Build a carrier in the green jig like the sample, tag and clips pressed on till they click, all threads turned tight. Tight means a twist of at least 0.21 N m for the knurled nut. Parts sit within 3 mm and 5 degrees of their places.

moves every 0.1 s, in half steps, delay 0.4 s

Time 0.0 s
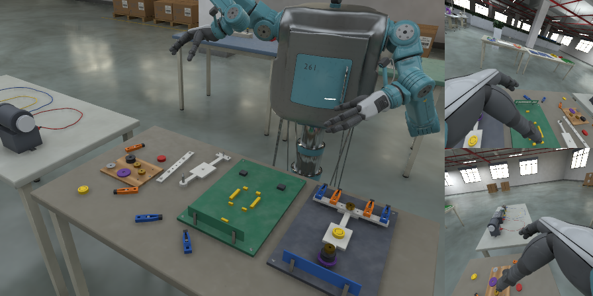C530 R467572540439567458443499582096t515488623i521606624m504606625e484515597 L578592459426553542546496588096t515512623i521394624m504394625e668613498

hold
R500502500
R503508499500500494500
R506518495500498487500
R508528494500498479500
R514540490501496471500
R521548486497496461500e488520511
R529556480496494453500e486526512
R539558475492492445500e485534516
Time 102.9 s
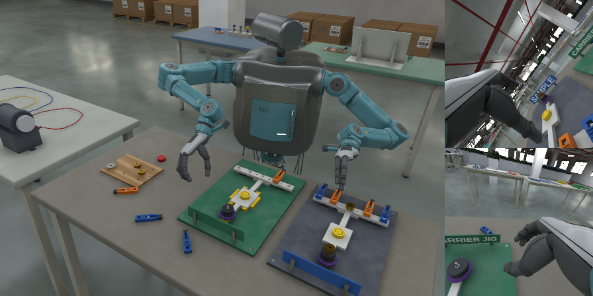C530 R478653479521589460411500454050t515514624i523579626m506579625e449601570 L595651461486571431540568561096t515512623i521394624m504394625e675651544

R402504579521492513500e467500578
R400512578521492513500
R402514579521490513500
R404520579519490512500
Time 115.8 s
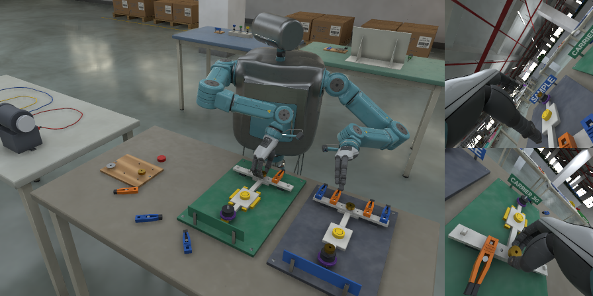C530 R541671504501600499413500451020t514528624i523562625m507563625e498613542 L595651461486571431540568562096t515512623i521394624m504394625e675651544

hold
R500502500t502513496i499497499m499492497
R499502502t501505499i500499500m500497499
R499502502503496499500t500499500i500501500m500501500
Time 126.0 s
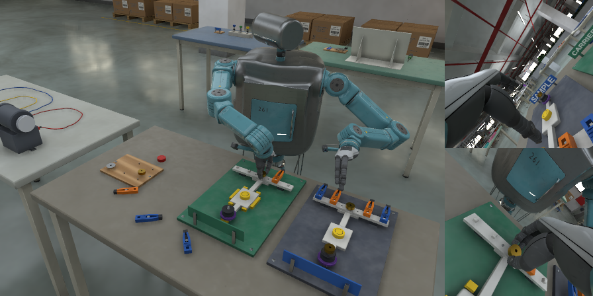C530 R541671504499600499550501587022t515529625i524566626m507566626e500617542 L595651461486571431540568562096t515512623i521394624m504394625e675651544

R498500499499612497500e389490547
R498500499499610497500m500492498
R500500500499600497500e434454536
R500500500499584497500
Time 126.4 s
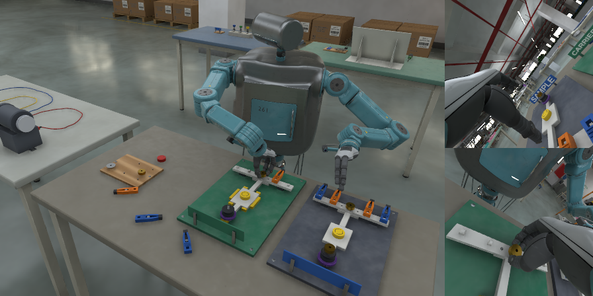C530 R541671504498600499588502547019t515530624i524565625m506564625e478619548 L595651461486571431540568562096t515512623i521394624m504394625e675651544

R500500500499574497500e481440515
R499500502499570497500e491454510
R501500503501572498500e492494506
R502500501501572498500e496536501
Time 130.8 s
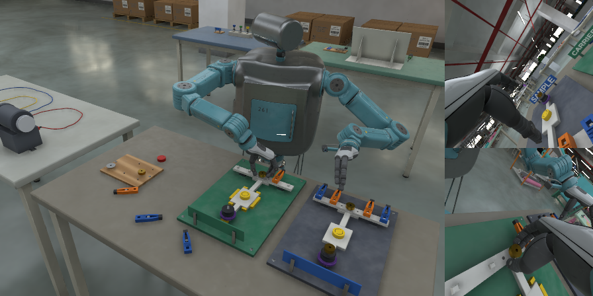C530 R541671504500600501599500512032t515523624i524570625m507571626e473619550 L595651461486571431540568562096t515512623i521394624m504394625e675651544

R499498502499450502500
hold
hold
hold
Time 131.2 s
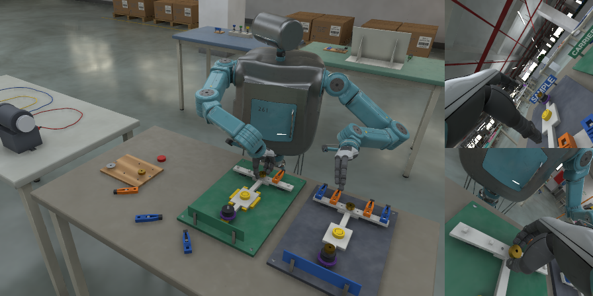C530 R541671504502600502560497580032t515523624i524571625m507571626e499619543 L596651461486571431540568562096t515512623i521394624m504394625e675651544

R501500498
Rt500502500i500498500m500497500
R501502498497500501500t500505500i500493500m500494500
R503502499495502503500i500496500
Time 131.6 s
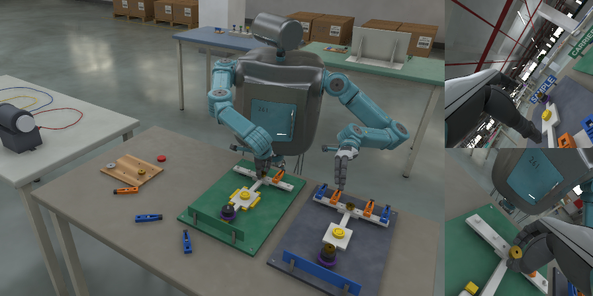C530 R541671505501600502549498587032t515523624i524571625m507571626e501618542 L595651461486571431540568562096t515512623i521394624m504394625e675651544

Rt500505500i500495500m500494500
R501500498498502499500t500504500i501500500m500499500
Rt500501500
R501502498500506500500t500504499i499497499m500496498
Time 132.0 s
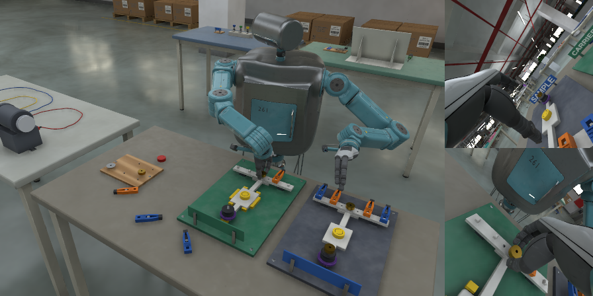C530 R541671504500600501549500587026t515526624i524567625m507567626e501618542 L595651461486571431540568562096t515512623i521394624m504394625e675651544

R500502500500540500500t501510497i498493498m499492497e450498507
R498502499498582499500t501514496i498491498m499490497
R496500501498606499500t502514496m499492497
R497500501501612498500i499491498m500492497e380498542
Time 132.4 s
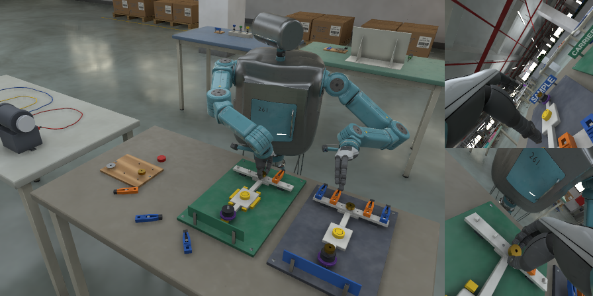C530 R541671504500600499550501586023t515529625i525567626m507566626e500618542 L595651461486571431540568562096t515512623i521394624m504394625e675651544

R498500499501614496500
R500500500499612497500e410462545
R499500502499598497500
R499500502499582497500e466440523
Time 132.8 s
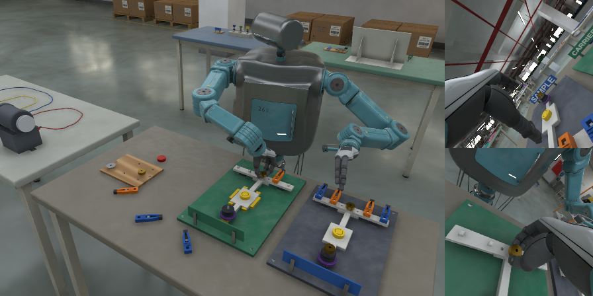C530 R541671504498600499590502543019t514530624i524565625m506564625e477619548 L595651461486571431540568561096t515512623i521394624m504394625e675651544

R500498500499574497500
R501500503501570498500e493460508
R501500503501570498500e492504506
R502500501501570498500e496540499
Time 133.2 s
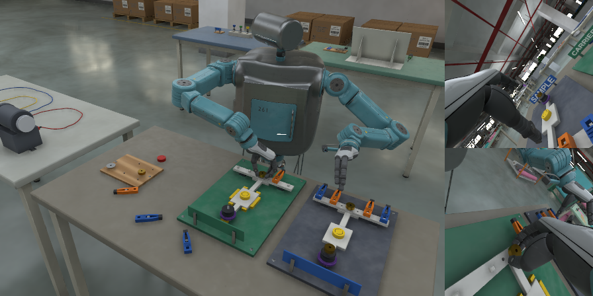C530 R541671504499600499595501470019t514530624i524564625m506563625e464609555 L595651461486571431540568562096t515512623i521394624m504394625e675651544

R502500501499580497500e507560492
R502500501498598499500t504514496
R503500499498610499500
R503500499498614499500
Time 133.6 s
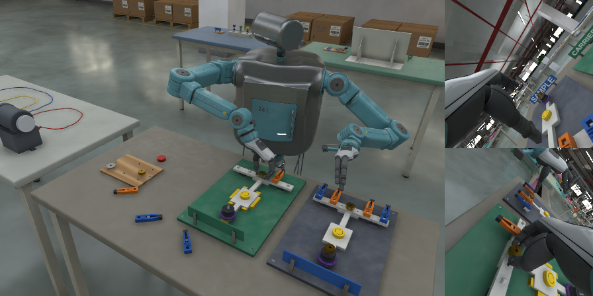C530 R541671505499600500568501427019t514530624i524564625m506563625e463608556 L595651461486571431540568562096t515512623i521394624m504394625e675651544

R501500498500614500500e591508457
R501498498500614500500e598504461
R500500500500616500500e601496466
R500500500500616500500t504515496m500494498e598500474
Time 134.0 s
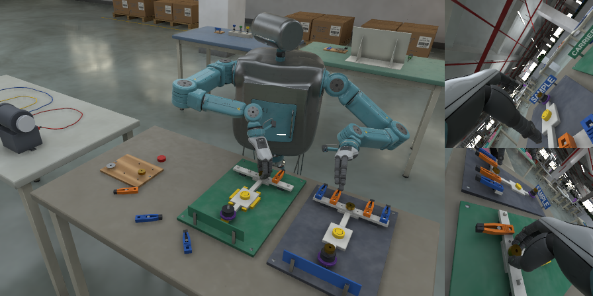C530 R542671504500600499503499400019t514530624i524564625m506563625e472616550 L595651461486571431540568562096t515512623i521394624m504394625e675651544

R501498498499614502500e593504483
R501500498502614501500e589488490
R500500500502590501500e569476494
R498498499499546502500
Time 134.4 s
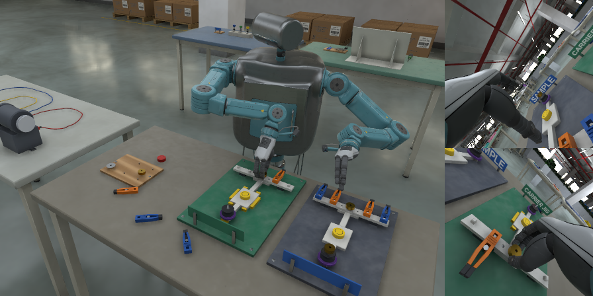C530 R542671504501600499428500431019t514529624i524564625m506563625e492616543 L595651461486571431540568562096t515512623i521394624m504394625e675651544

hold
hold
R498498499504500499500t504512497i499495498m500496498
R496498499507492498500t501504499i500498499m500499499
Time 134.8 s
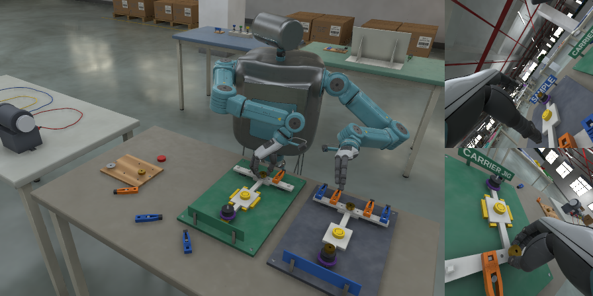C530 R542671504500600499400500493019t514529624i524564625m507563625e506613542 L596651461486571431540568562096t515512623i521394624m504394625e675651544

R496498501504454499500t500499500i500501500m500501500
R496498501503414499500t500499500i500501500m500501500
R497498501503392499500t500499500i500502500m500502500e422492509
R499500502502388501500t500498500i500503500m500503500
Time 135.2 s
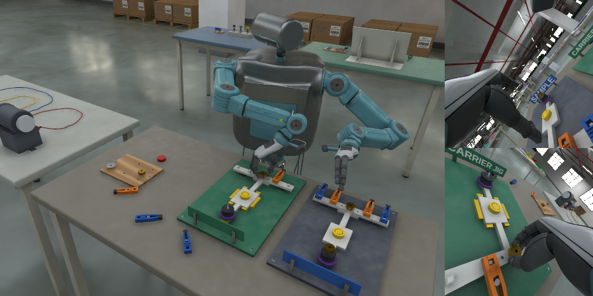C530 R542671504500600500400500494019t514529624i524564625m507563625e505613542 L596651461486571431540568562096t515512623i521394624m504394625e675651544

R499500502501388498500t500496500i500505500m500506500e407500523
R499500502501388498500t500496500
R499500502501388498500t501498500
R499500502501388498500e414490542
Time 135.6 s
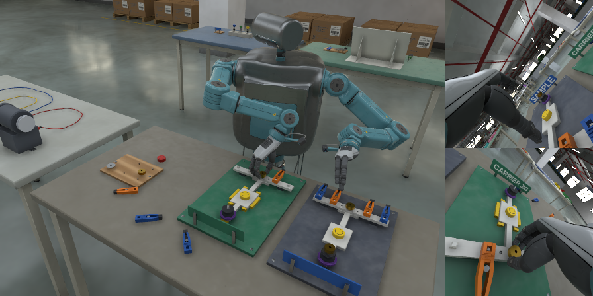C530 R541671504500600501423501437024t514526624i524566625m507565625e490610544 L595651461486571431540568562096t515512623i521394624m504394625e675651544

R497500501501392498500
R498500499501398498500
R499500497501408498500
R499500497501418498500
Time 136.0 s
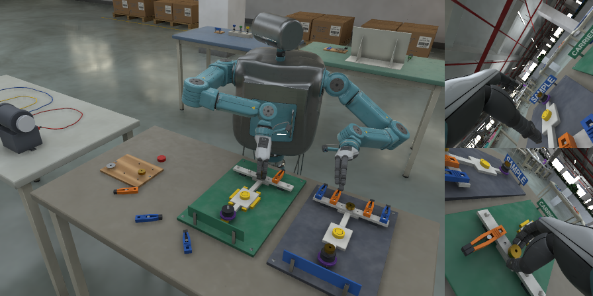C530 R541671505500600501495501400032t515523624i524570625m507570625e470609551 L595651461486571431540568562096t515512623i521394624m504394625e675651544

R499500497501424498500
R499500497501426498500
R499500497501426498500e511522491
R501500498500424500500
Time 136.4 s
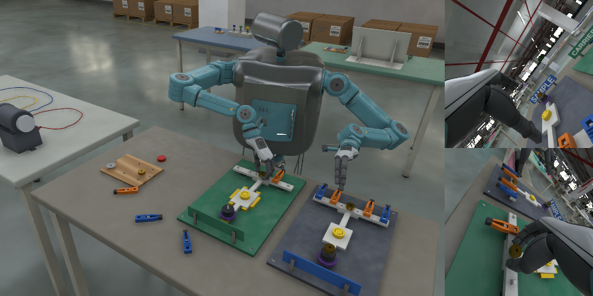C530 R541671505499600501562501422032t515523624i524570625m507571625e462608557 L595651461486571431540568562096t515512623i521394624m504394625e675651544

R503500499500412500500
R500502500501400498500
R500502500501392498500e585524457
R500500500498388499500
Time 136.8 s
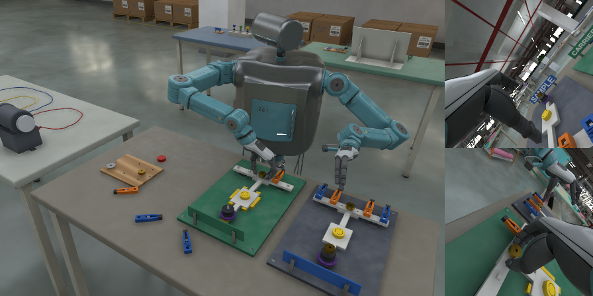C530 R541671504500600501594501465032t515523624i524570625m507571625e464613555 L595651461486571431540568562096t515512623i521394624m504394625e675651544

R503498499498386499500
R502500501500388500500
R502500501499420502500
R500498500499464502500
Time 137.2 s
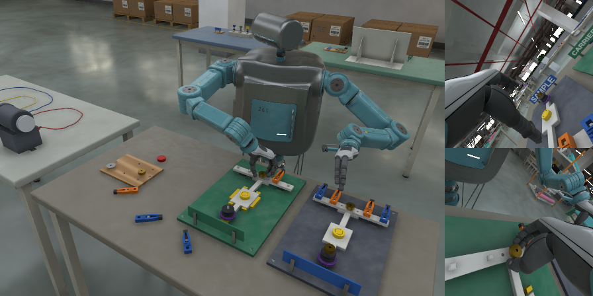C530 R541671504500600501593499537032t515523624i524570625m507571625e481619547 L595651461486571431540568562096t515512623i521394624m504394625e675651544

hold
hold
hold
hold
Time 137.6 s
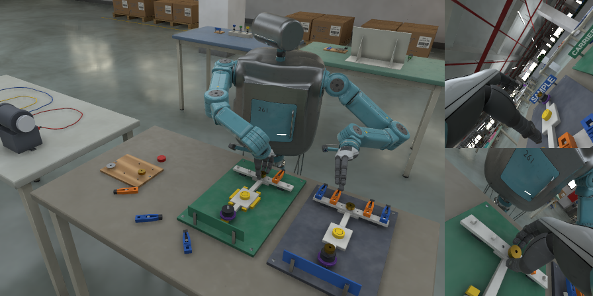C530 R542671505501600502550498586032t515523624i524570625m507571625e501619542 L596651461486571431540568562096t515512623i521394624m504394625e675651544

R498502499499500502500
hold
hold
R503500499498500499500t500502500m500499500
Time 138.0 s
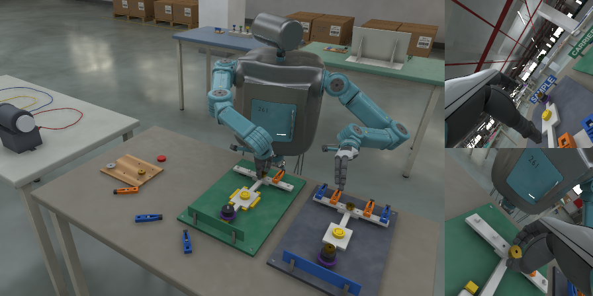C530 R541671504501600502549498587032t515523624i524570625m507571625e501619542 L596651461486571431540568562096t515512623i521394624m504394625e675651544

Rt500506500i500496500m500495500
R502500501498502499500e494492500
Rt500505500i500496500m500495500
Rt500505500i500496500m500495500
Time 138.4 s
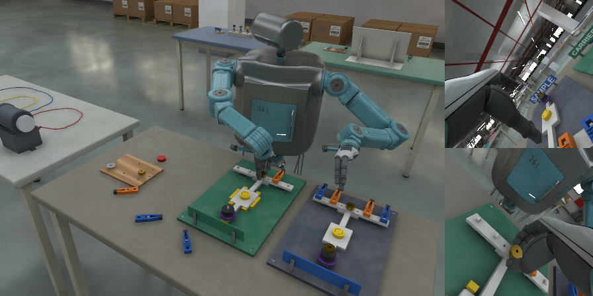C530 R541671504500600501549499587032t515523624i524570625m507571625e501619542 L595651461486571431540568562096t515512623i521394624m504394625e675651544

R500502500500508500500t500499500i500496500m500495500
R500502500500546500500i500498500m500500499
R498502499500586500500t501507498i499498499m500497498
R496500499500606500500t501514496i499497499m499496498e374504536
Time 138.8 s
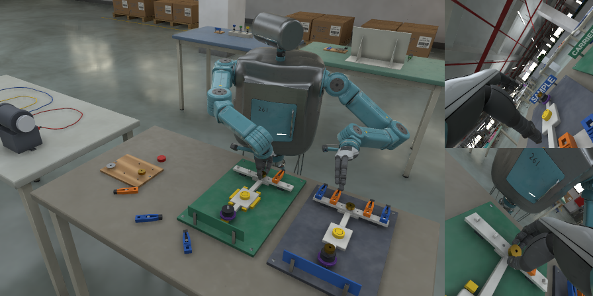C530 R541671504500600500550500587023t515528625i524566625m507566626e500617542 L595651461486571431540568562096t515512623i521394624m504394625e675651544

R498500499498612499500t502519495i499494498m499492497
R499498502499614497500t502516495e393482546
R499498502499612497500t502515496m500491497e415458543
R499498502501596498500
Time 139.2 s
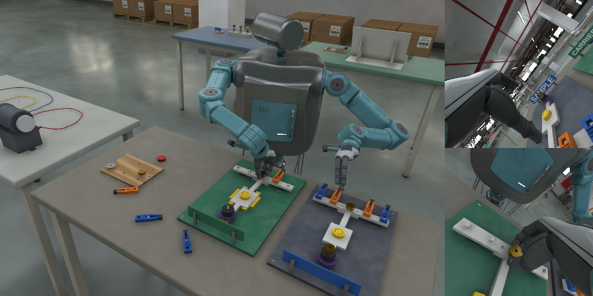C530 R541671504500600500581501559022t515528624i524565625m507565625e482619546 L595651461486571431540568562096t515512623i521394624m504394625e675651544

R502498501501580498500e471440520
R502498501499572497500
R499498502499570497500
R499500502501568498500e499488502
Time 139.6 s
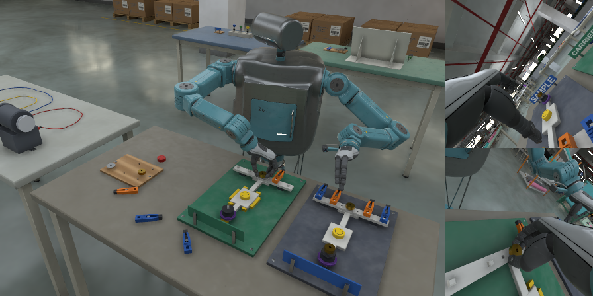C530 R541672504499600499598501483020t515530624i524565625m506565625e465612555 L595651461486571431540568562096t515512623i521394624m504394625e675651544

R502500501501566498500e496528499
R501498498501574498500
R501498498500592500500
R503498499500606500500
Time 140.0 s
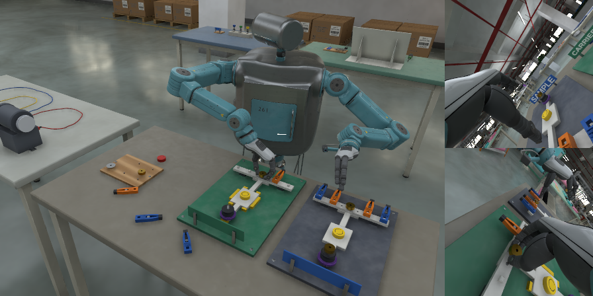C530 R541671505499600499576500435020t515530624i524564625m507565625e463602556 L595651461486571431540568562096t515512623i521394624m504394625e675651544

R503498499498610499500
R501498498500612500500e586512458
R501498498500614500500
R501500498500614500500e598520468
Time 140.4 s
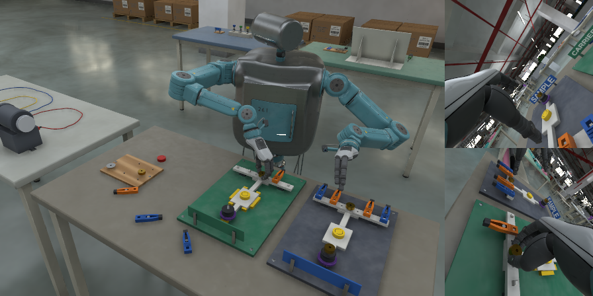C530 R541672505500600500526500404020t515530624i524564625m507565625e468608552 L595651461486571431540568562096t515512623i521394624m504394625e675651544

R501500498500614500500
R498500499499614502500
R498500499502614501500e588508487
R500500500502596501500e573482493
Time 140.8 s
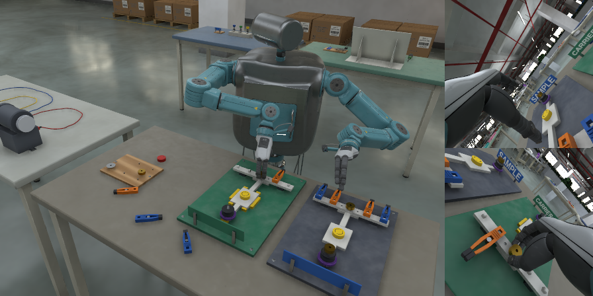C530 R542671505501600500448500415020t515530624i524564625m507564625e487612545 L596651461486571431540568562096t515512623i521394624m504394625e675651544

R500498500500554500500
R500498500500518500500
Rt502511497i499497499m499494498
hold
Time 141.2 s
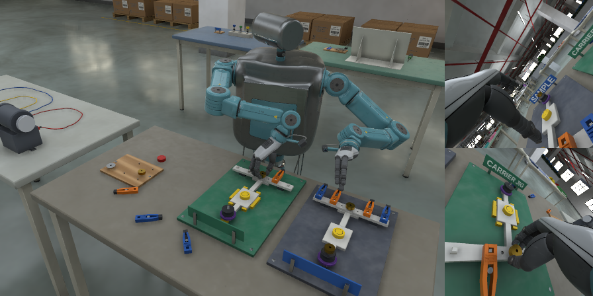C530 R542672504501600500402501480020t515529624i524564625m507564625e504614542 L595651461486571431540568562096t515512623i521394624m504394625e675651544

hold
hold
hold
R499498502
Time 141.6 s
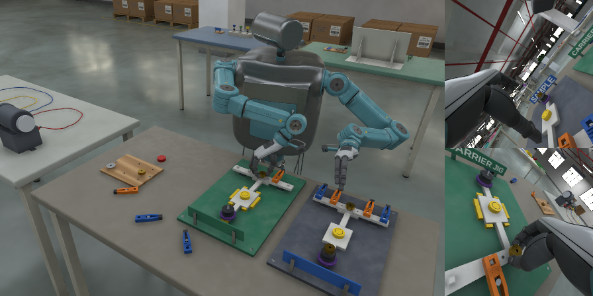C530 R542671504500600500400500495020t515529624i524564625m506565626e506614542 L595651461486571431540568562096t515512623i521394624m504394625e675651544

hold
R500498500
hold
Rt501509498m500495498
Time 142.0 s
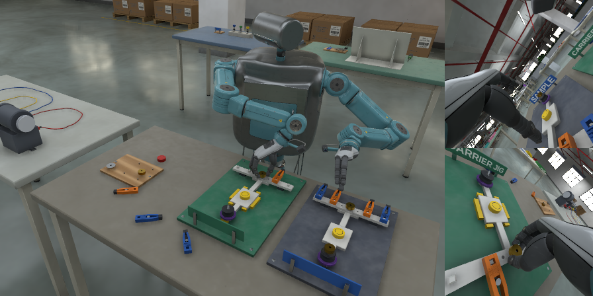C530 R542671505500600500400500495020t515529624i524565625m506565626e506614542 L595651461486571431540568562096t515512623i521394624m504394625e675651544

Rt500504499i500499500m500498499
R499498502502496501500t500499500i500501500m500501500
R499498502502462501500t500499500m500501500e479480500
R500498500500420500500t500498500i500502500m500502500e447482502
R499498502500396500500t500498500i500502500m500502500e420494509
R499500502500388500500t500496500i500504500m500504500
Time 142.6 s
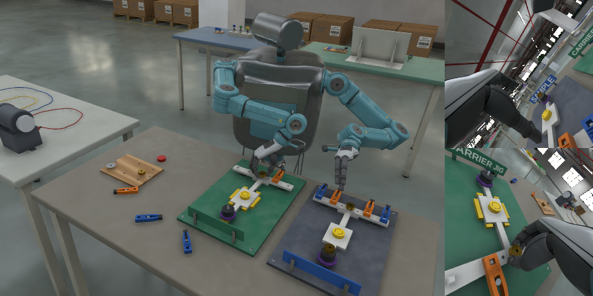C530 R542671505500600500400500494022t515529624i524565625m506565626e506614542 L595651461486571431540568562096t515512623i521394624m504394625e675651544

R500500500500388500500t500496500m500504500e407494522
R499500502500388500500i500502500
R499500502503388499500
R497500501503388499500e412488542
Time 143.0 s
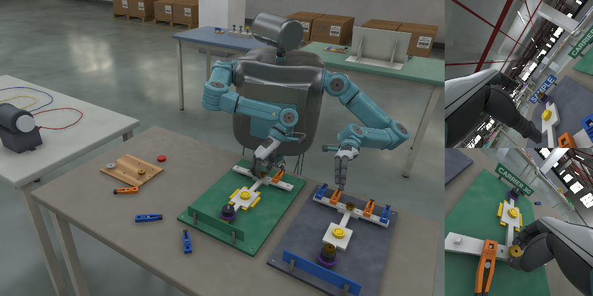C530 R541671505500600500427500432027t515526625i524568625m506568626e491611543 L595651461486571431540568562096t515512623i521394624m504394625e675651544

R498500499501392498500
R500500500501396498500
R498502499503406499500
R499500497501418498500e478486516
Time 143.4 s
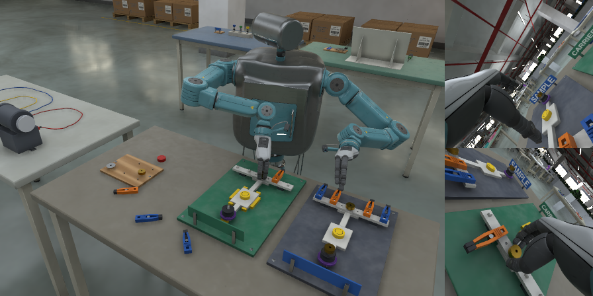C530 R541671505499600501501501400032t515523624i524570625m506571626e472609551 L595651461486571431540568562096t515512623i521394624m504394625e675651544

R499500497501426498500
R499498497500428500500
R499500496500426500500e506542494
R501500498500424500500
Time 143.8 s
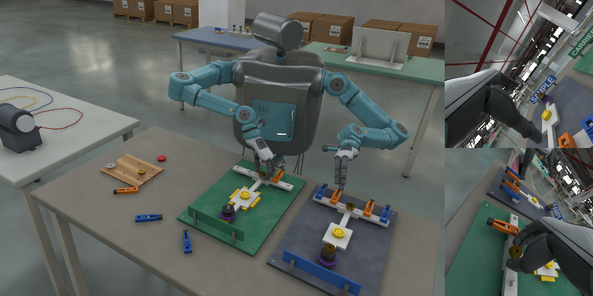C530 R541671505499600501565501424032t515523624i524570625m506571626e462607557 L595651461486571431540568562096t515512623i521394624m504394625e675651544

R500502500500418500500
R500500500500408500500
R502500501500398500500
R501500498500390500500
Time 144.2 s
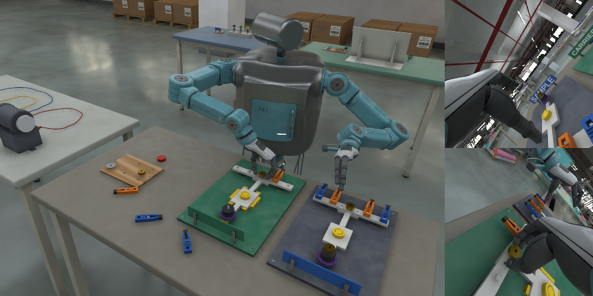C530 R541671505499600501595501469032t515523624i524570625m506571626e464613556 L595651461486571431540568562096t515512623i521394624m504394625e675651544

R501500498500388500500e617498455
R502502501500388500500
R500500500499404502500
R500498500499446502500
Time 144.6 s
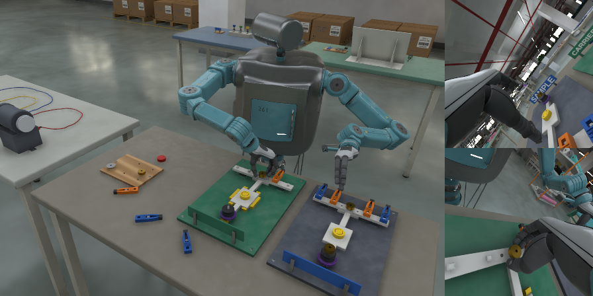C530 R541671504500600500592500540032t515523624i524570625m506571626e478620548 L595651461486571431540568562096t515512623i521394624m504394625e675651544

hold
hold
hold
R501500498499500502500
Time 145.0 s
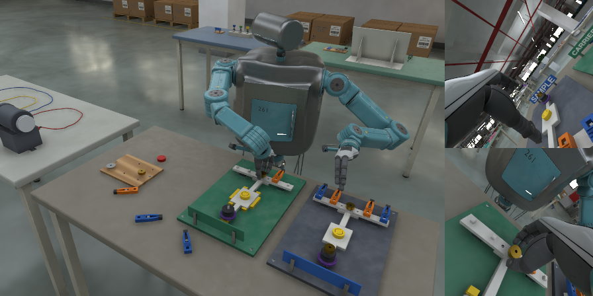C530 R542671505501600501550498587032t515523624i524570625m506571626e500619543 L596651461486571431540568562096t515512623i521394624m504394625e675651544

R500500500t500503500i500499500m501497499
R500502500t500506500i500496500m501494499
R501504498497500501500
Rt500505500i500496500m500495500
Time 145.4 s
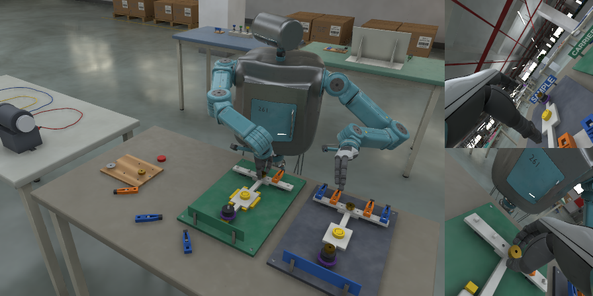C530 R541671505500600501549499587032t515523624i524570625m506571626e501618542 L596651461486571431540568562096t515512623i521394624m504394625e675651544

Rt500500499i500496500m500496500
R498500499500502500500t500499500i500495500m499500500
R498500499500506500500t500505499i499499500m500499500
R500502500500538500500t501512498i499497499m500497499e452500506
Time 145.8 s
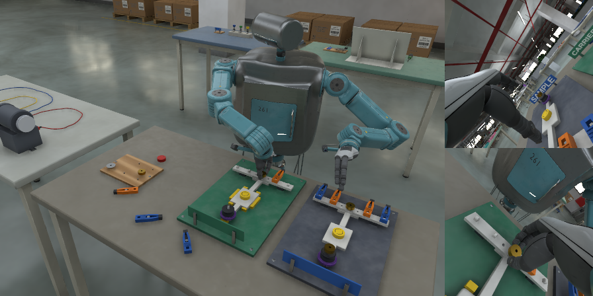C530 R541671504500600500549501587023t515528625i524566625m507566625e501619542 L595651461486571431540568562096t515512623i521394624m504394625e675651544

R500502500498578499500t501515496i499495498m500494498
R497500501498602499500t502511497
R497500501501610498500t502512497i499493498e380502542
R500500500501612498500t503513496m499493497
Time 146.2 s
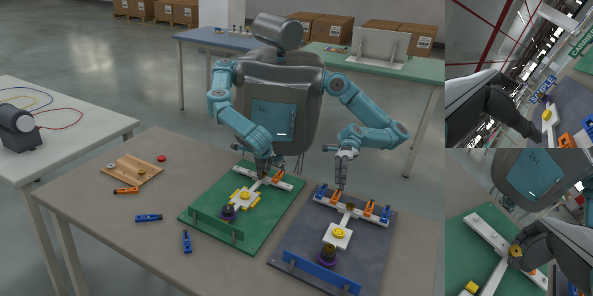C530 R542671504499600499559501581021t514529624i524565626m507565625e496619543 L596651461486571431540568562096t515512623i521394624m504394625e675651544

R499500502499610497500i498492498e411474544
R501500503499598497500e434454536
R501500503499584497500
R502500501499576497500
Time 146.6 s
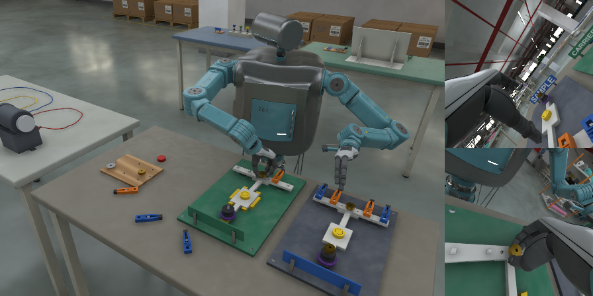C530 R541672504498600500599502517019t514530624i524565625m506564625e473619551 L595651461486571431540568561096t515512623i521394624m504394625e675651544

R501500503499572497500
R501500503501572498500e494498505
R502500501501574498500e498528499
R500500500500582500500
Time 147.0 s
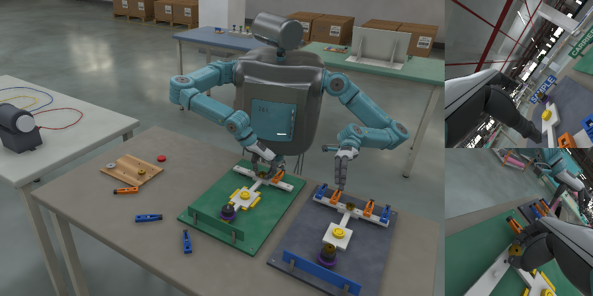C530 R541672504498600499589501453019t514530624i523565625m506564625e463608556 L595651461486571431540568562096t515512623i521394624m504394625e675651544

R503500499498596499500
R503500499498606499500
R501500498498612499500e574514458
R501500498500614500500
